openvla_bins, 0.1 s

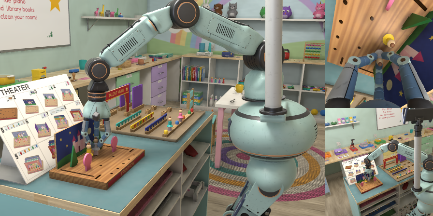R -225 119 1145, -5 98 21, -94 -12 33, 9, tips 0 -12 147, 13 7 147, -9 6 146. Base. Camera 476, 2 -97 -25

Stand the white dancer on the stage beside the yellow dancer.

128 130 128 128 128 128 0 128 128 128 128 128 128 128 128 128 128 128 128
